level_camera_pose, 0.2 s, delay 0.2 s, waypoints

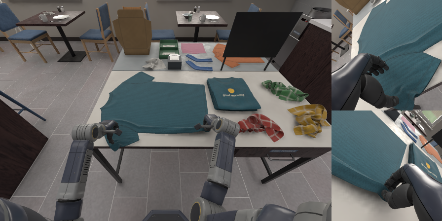R 220 633 436, 0 100 10, 1 -10 100, 0, tips 15 45 121, 18 59 126, 3 57 125, -12 52 122, -27 53 109. L -270 629 390, 0 100 2, -1 2 -100, 66, tips 15 -6 125, 21 -87 126, 4 -87 126, -12 -88 122, -28 -89 109. Base. Head 0 48. Camera 1468, 0 74 67, 100 0 0
R555658359500600510501490600000t500500500i500500500m500500500r500500500l500500500 L432657348500600502499502400066t500500500i500500500m500500500r500500500l500500500 B500500500 E500500

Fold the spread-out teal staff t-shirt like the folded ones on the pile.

R555658359500600509501491600000t504529483i502476490m501489495r500501500l500501500 L432662349500600503499503400067t500501500
